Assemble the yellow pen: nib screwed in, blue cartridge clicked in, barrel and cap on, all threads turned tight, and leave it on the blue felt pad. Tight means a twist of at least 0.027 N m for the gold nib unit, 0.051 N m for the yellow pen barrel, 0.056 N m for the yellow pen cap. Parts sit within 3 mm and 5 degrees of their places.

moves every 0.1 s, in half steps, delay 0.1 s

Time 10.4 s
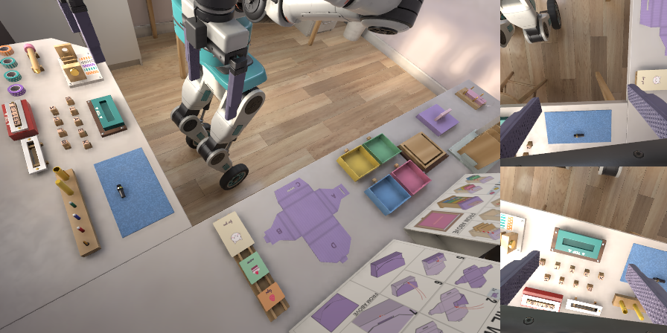C557 R411605393500600500563500422128e384553461 L491597351500600500563500423128e565541361

hold
B499500503
B495500512
B491500525
R504498499 B486500537
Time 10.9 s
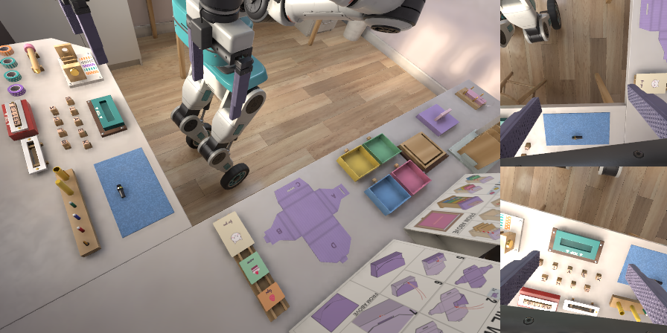C557 R415605391500600500566500425128e386553458 L497597353500600500566500425128e570541365

L504500499 B482499547
B479499556
B477498563
R502500500 L502500502 B474498569
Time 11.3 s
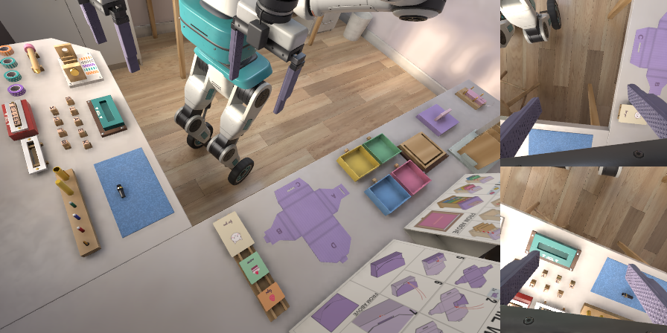C557 R436605386500600500578500437128e396553447 L523597362500600500578500437128e593541386

B473498573
B472498575
B472498575
B473498573
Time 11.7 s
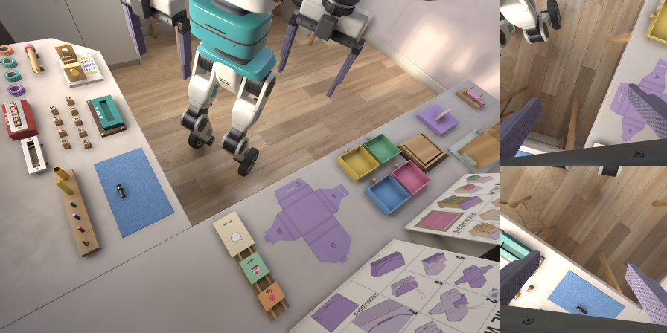C557 R466605384500600500590500456128e412553435 L556597381500600500590501457128e619542421

B475499568
B477499562
B480499554
B484499545
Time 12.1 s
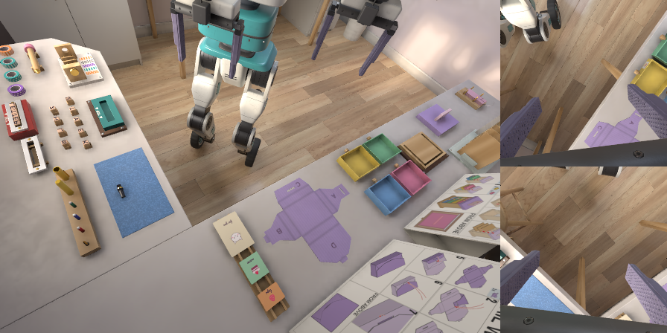C557 R490605389500600500597500475128e428553427 L579597403499600500597501475128e633542454

L498500498 B488499534
R498500498 L497500496 B492500523
B496500511
R498500498 L498500498 B503500504
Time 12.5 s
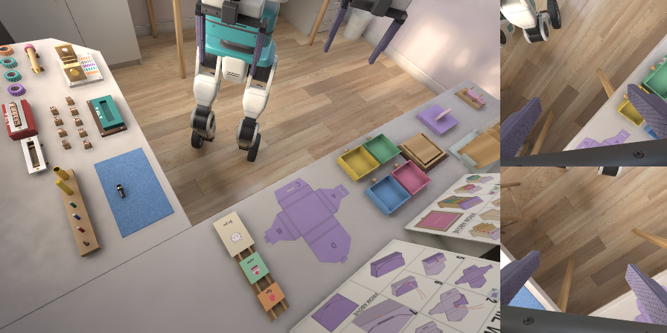C557 R499605392500600500598500482128e434553425 L587597412499600500599501483128e636541468

B513500504
B525500509
B536501515
B546501519
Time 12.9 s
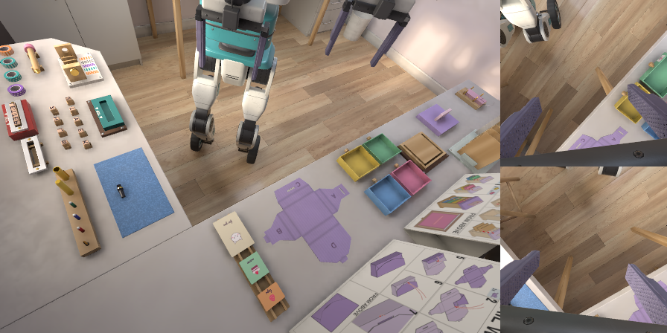C557 R500605382500600500599500485128e434553414 L587597405500600500599500485128e635541461

R500502498 B554501521
R500502498 B559501523
B562501525
L502500502 B564502526
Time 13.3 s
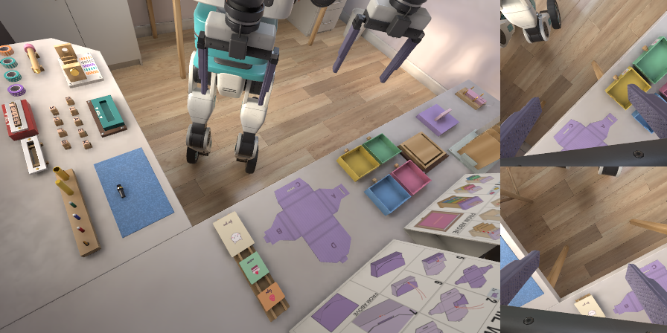C557 R505605356500600500600500492128e437553383 L590597385500600500600500492128e634541445

B563502525
B559501524
L500500500 B554501522
B547501519
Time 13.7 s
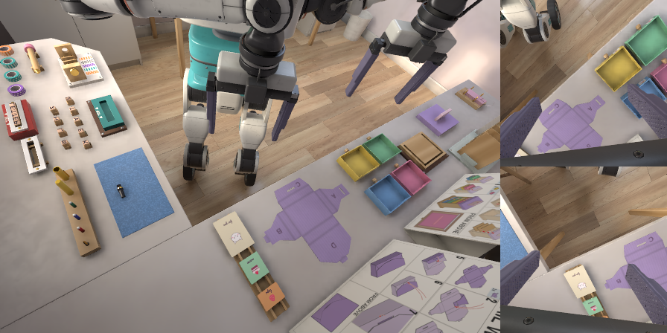C557 R512605329500600500600500499128e442553352 L595597365500600500600500500128e634541428

L500500500 B538501515
B527500511
B516500506
R499498504
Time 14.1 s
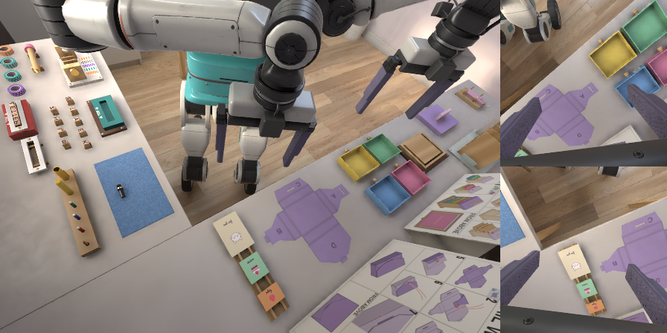C557 R516605316500600500600500503128e445553336 L598597355500600500600500503128e635541419

B500500493
B501500482
B503500470
R497502496 B505500460
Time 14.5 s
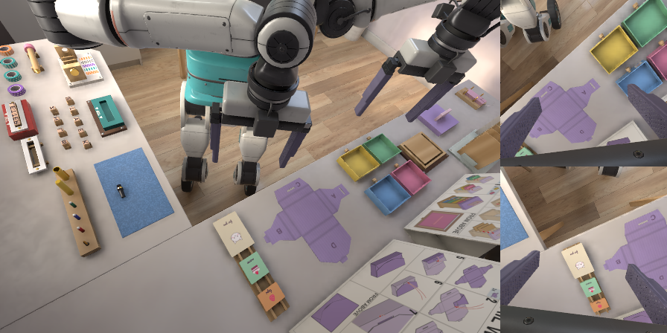C557 R511605316500600500600500498128e441553339 L594597350500600500600500498128e634541412

R498500498 L498500498 B506500450
B507500442
L498500498 B508499436
R498500500 B508499431
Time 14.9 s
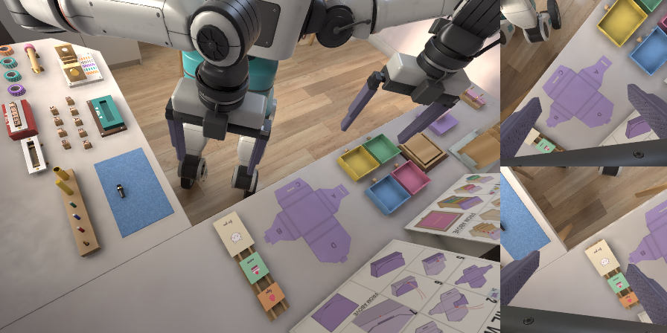C557 R491605313500600500598500480128e426553348 L579597332500600500598500481128e629540387

B508499426
B509500424
B509500424
B508500425
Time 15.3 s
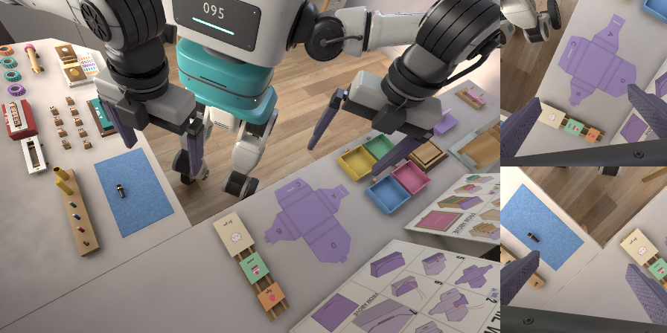C557 R465605315500600500591500458128e410553364 L555597313500600501591500459128e617540355

L500500500 B508499428
B508499433
B507499439
B506500446
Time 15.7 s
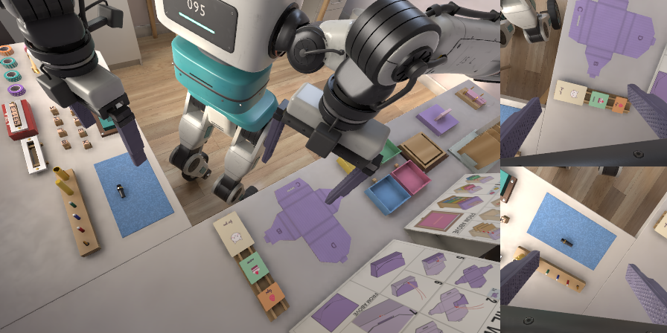C557 R442605322500600500580500440128e399553382 L529597302500600501581500441128e599540329

B505500455
R502500500 B503500465
L502500500 B502500475
R502500500 B502500486
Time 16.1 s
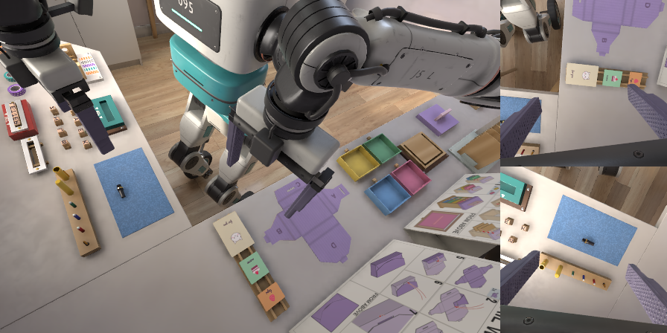C557 R431605328500600500573500431128e394553392 L515597298500600500573500432128e587540317

R502500498 L502500500
L502500500
hold
hold
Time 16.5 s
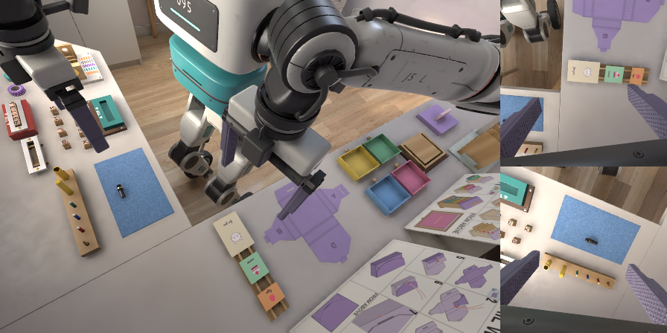C557 R430605328500600500572500431128e394553393 L515597297500600500573500431128e587541316

hold
hold
Le499512492
Le500524484
R500500500500500500460 L500500500500500500460e499530482
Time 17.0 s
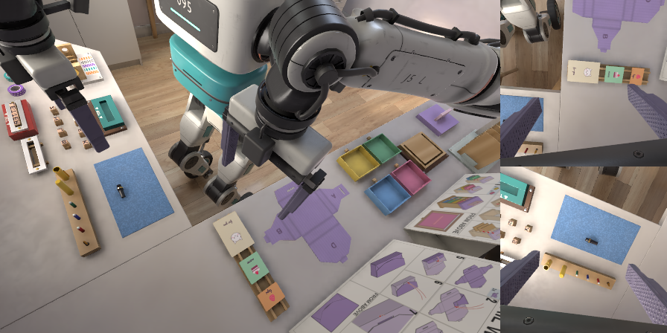C557 R430605328500600500572500431128e394553393 L515597298500600500573500431128e587543314

R500506498500506500460 L500508500500498500460e500524488
R502516498500518500460 L502518498500494500460e503514495
R503532495502534502500 L503534495500488500500e505520495
R503548491503548504460 L503552495500484500500
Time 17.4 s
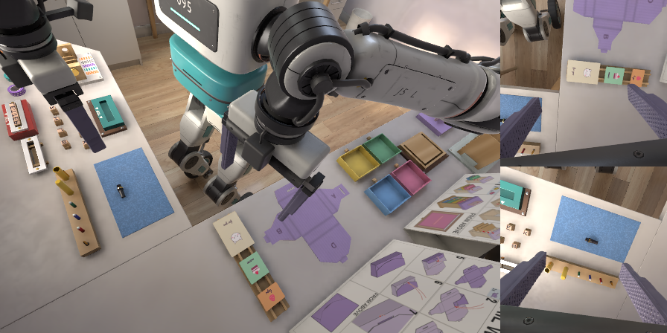C557 R430609328499600501562501421088e395554392 L515601297500600500576500435107e587548312

R504566487503568504460 L507574493500478500460e511546494
R506580487503586506467 L507590491500470500460e514536502
R508590485503596508500 L504598489500466500460
R508594483501600508500 L498598486500466500460e501530492
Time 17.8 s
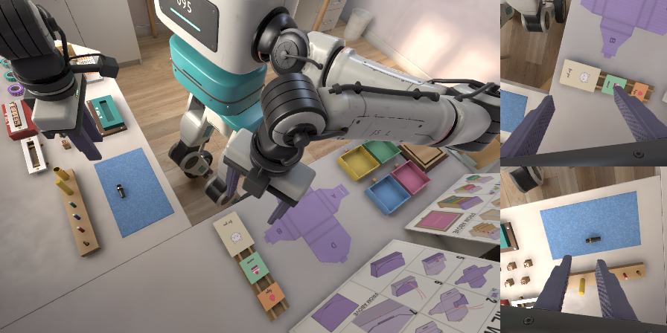C557 R432626325497600505505505400036e398561388 L516620295500600501588501453078e589556312

R508592485501598508500 L483586482498466500460e488566474
R508586487501592510500 L468568478498466500470e474626459
R506576487500582510500 L453552471500464500500e447658455
R504564487497570509500 L434536463500464500500e420636455
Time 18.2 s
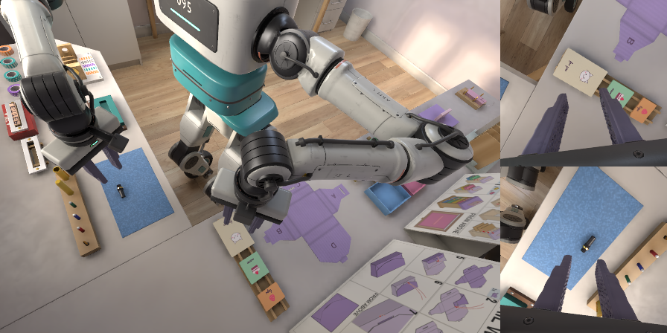C557 R433645322494599509439504421036e404570382 L510636290500600501598501478026e583581304

R503552491499556506500 L415520460498466500500e402588454
R503536493499540504500 L403510458498466500500e394542453
R501522496499524504500 L396506453498464500500e394512455
R500508498500510502500 L396504451498464500500e399490461
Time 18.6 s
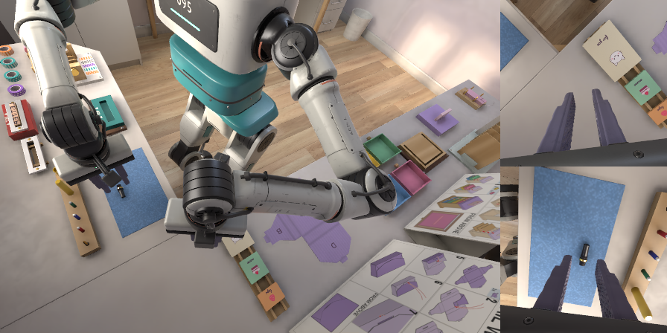C557 R434654320493599511417500445036e407574380 L489639281500600501600500505026e560593294

R500502500500502500500 L396504451498464500500e400482468
L396502451498464502500e396490479
L396504451498464502500e395498489
L400506452498464502500
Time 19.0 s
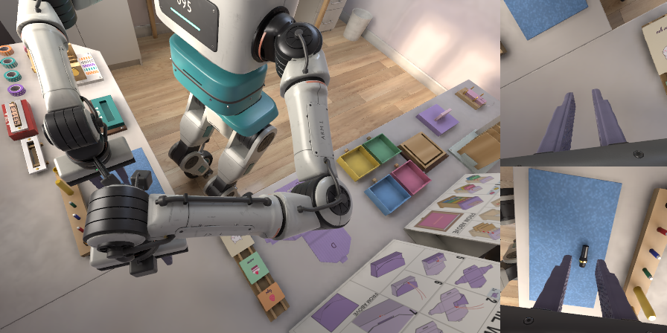C557 R434654320493599511416500446036e407574380 L466640270501600501595499532026e536591288

L409504457498468502500
L426504465498474502500
L444504474498480502500
L461502482499486504500
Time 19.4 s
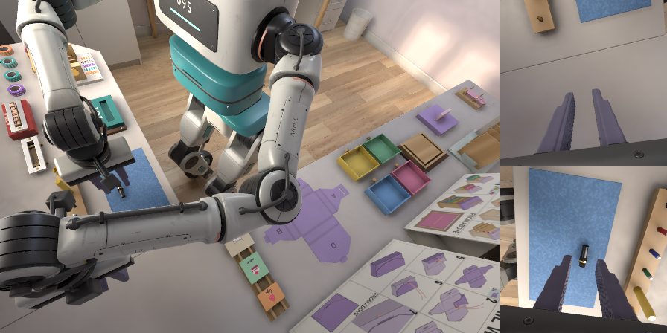C557 R434654320493599511416500446036e407574380 L450641262501600500586499551026e516589290

L476502487498492502500
hold
hold
hold
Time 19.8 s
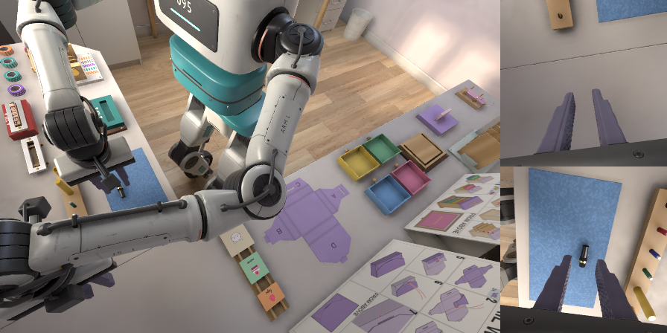C557 R434654320493599511416500445036e407574380 L447641260501600500584499554026e513589291

hold
R500510500
R500520500500502500500
R500532500
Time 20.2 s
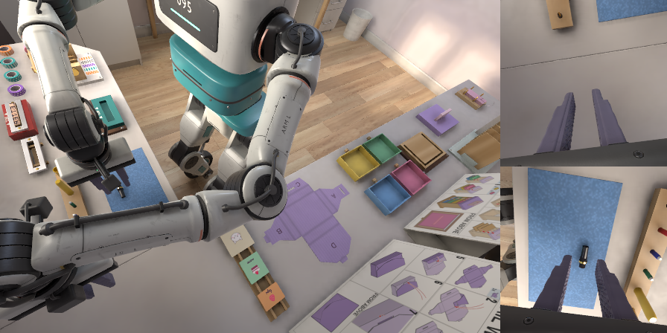C557 R434656320493599511416500446036e407576380 L447641260500600500584500554026e513589291

R498540500500502500500
R498540500
R500534500
R500524500
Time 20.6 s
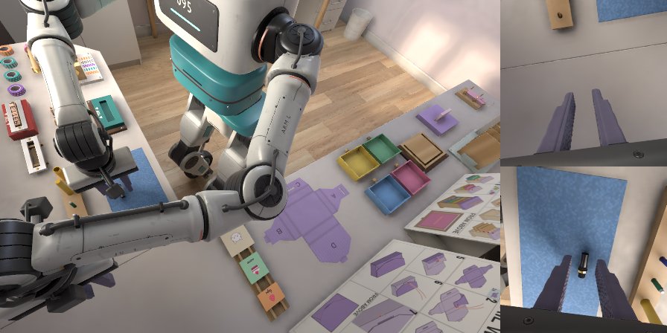C557 R434664320493599511415500447036e409580380 L447641260500600500584500554026e513589291

R500514500
R500506500
hold
hold
R500502500500500500472
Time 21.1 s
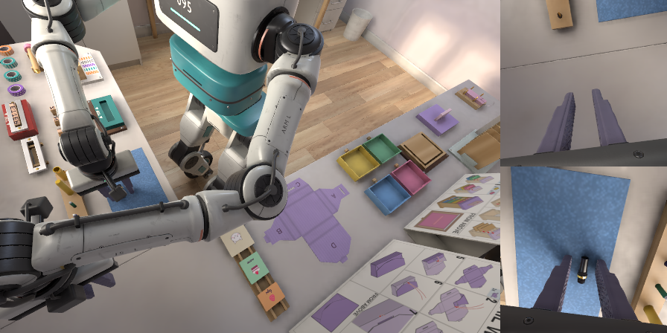C557 R434666320493599511415500447036e409581380 L447641260500600500584500554026e513589291

hold
hold
hold
hold
hold
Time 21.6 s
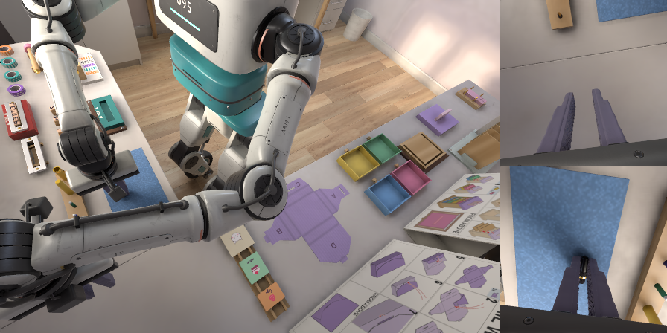C557 R433666320493599511415500447011e409581380 L447641260500600500584500554026e513589291

hold
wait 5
Re502492498
Re505472495
Re511464490
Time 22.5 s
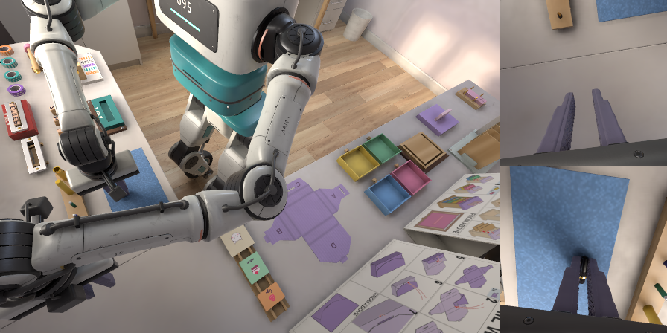C557 R433666320493599511415500447011e409578379 L447641260500600500584500554026e513589291

Re513458492
Re515462490
R502500500e517464491 Le500502500
R502494500e512472496
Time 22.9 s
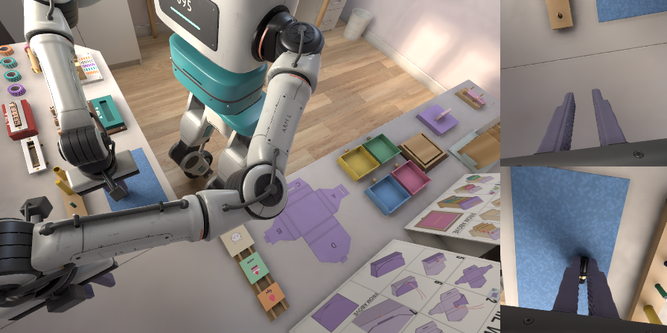C557 R433666320493599511415500447011e412570377 L447641260501600500584500554026e513589291

R500484500
R498472498495500497500
R499464496491500491500
R500466490481498483500
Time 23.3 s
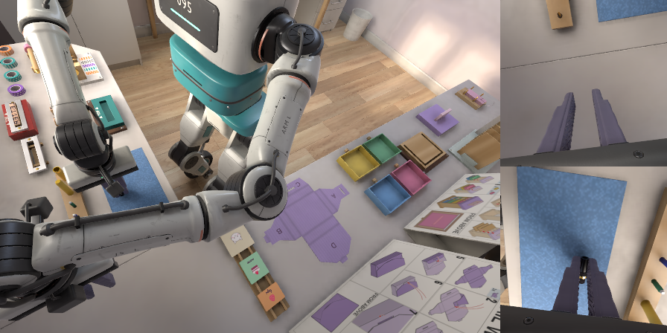C557 R434661320496600507416501446011e410565379 L447641260500600500584500554026e513589291

R502470484470494472500
R505474479456492464500
R507478477447492457500
R509480476443492454500
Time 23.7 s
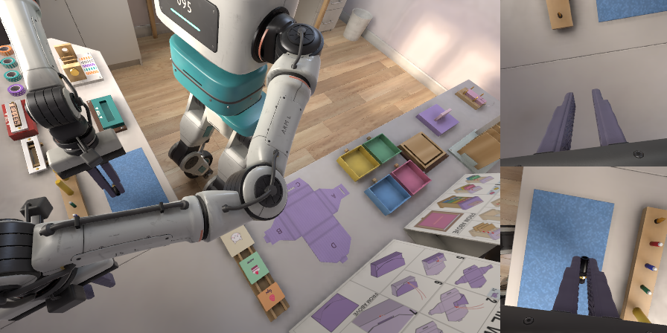C557 R435655316522595477419504441011e390564394 L447641260500600500584500554026e513589291

R509476476442492452500
R507474477441492454500
R502474475439496459500 L498500500
R496476476442508464500 L491502507
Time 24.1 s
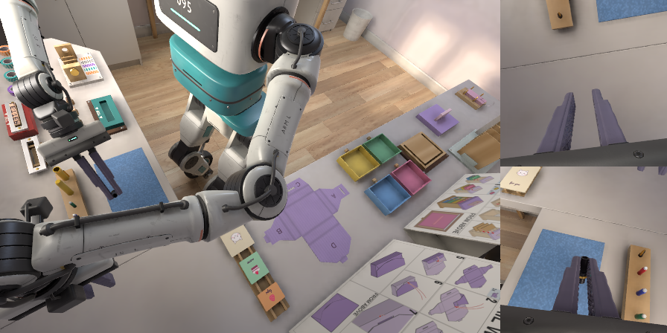C557 R436649310552563443424503435011e376586417 L447641260500600500584500554026e513589291

R491480479449520471500 L484502517
R489486481461530482500 L476502528
R491490481470534490500 L467504537500500502500
R491490483474538492500e489440465 L462506544
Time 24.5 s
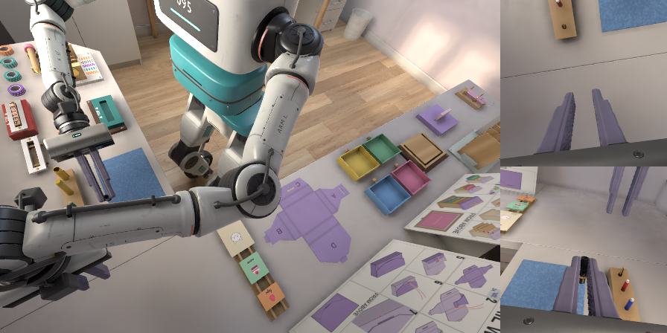C557 R434646306545534417413497452011e376598427 L441642266500600500584500554026e510590292

R485490484478544491500e498446450 L457506549
R474496486481550495500e514492455 L450508558
R474496488479552495500e524536468 L448512560
R476496489477552493500e535570477 L452516556
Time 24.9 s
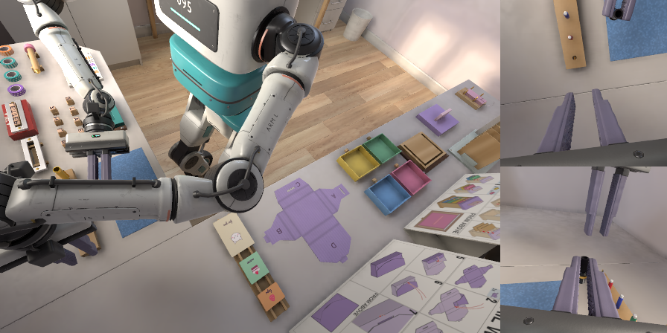C557 R430644303514517402401497485011e378596419 L431644278500600500584500554026e502592296

R480494491481546495500e539572480 L462516542
R485494494485534496500 L478514526
R491496497491520497500 L490510512
R496498499496508499500 L497506505
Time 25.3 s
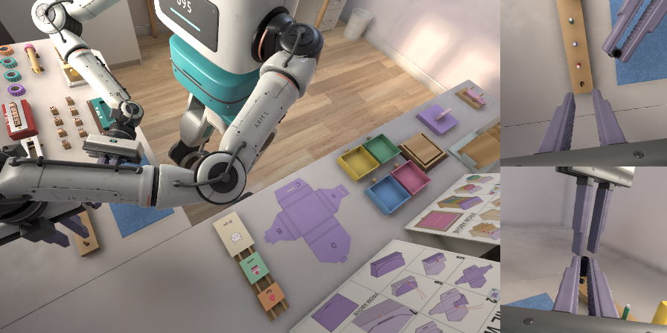C557 R427644302488506401401500512011e385607415 L425647285500600500584500554026e497593298

hold
hold
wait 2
L500508498
L498516498
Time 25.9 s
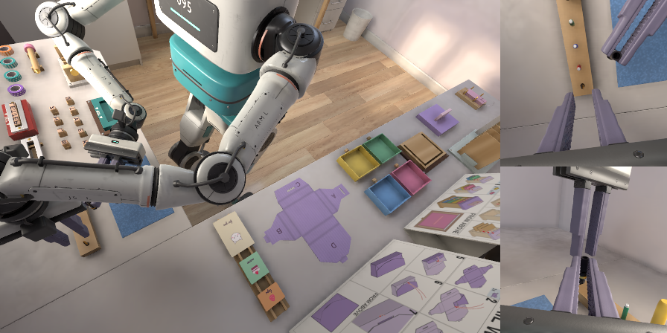C557 R427644302487506401401500513011e385608415 L425647285500600500584500554026e497593298

L498528500
L498536500
L498538500
L498534500
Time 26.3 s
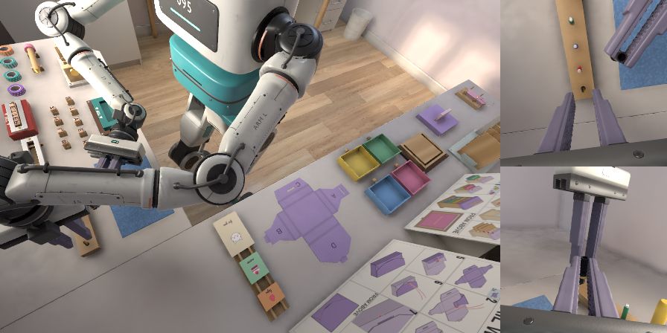C557 R427644302487506401401500513011e385608415 L424654285500600500584500554026e497597300

L498530500e500506502
L500526500
L500518500
L500514500
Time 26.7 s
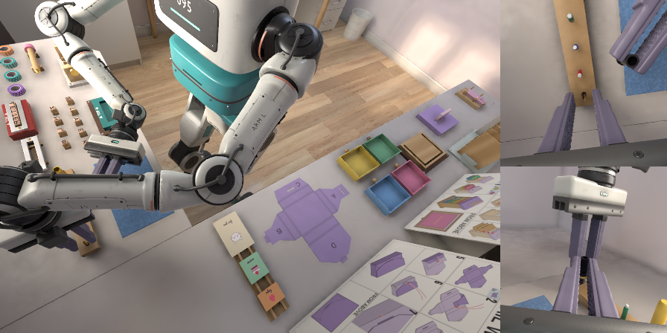C557 R427643302487506401401500513011e385608415 L424660285500600500584500554026e498598300

hold
hold
hold
L500500500500500500474
hold
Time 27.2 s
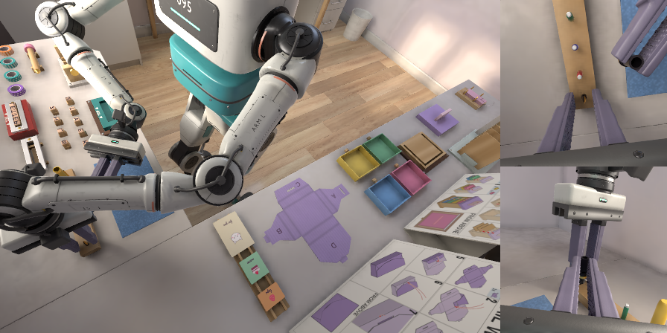C557 R427644302488506401401500513011e385608415 L424661285500600500584500554026e497598300

hold
hold
hold
hold
hold
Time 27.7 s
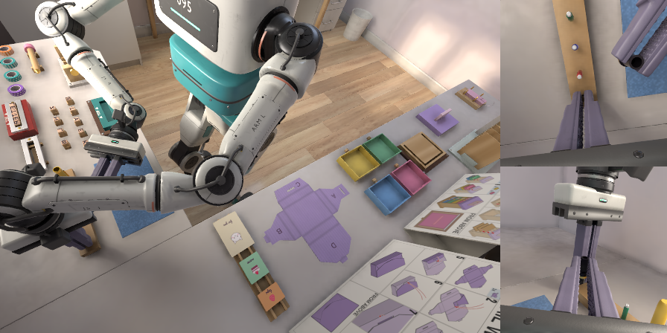C557 R427644302488506401401500513011e385608415 L424661285500600500584500554004e497598300

hold
L500498500
L500494500
L500484500
L500472502
L503456504
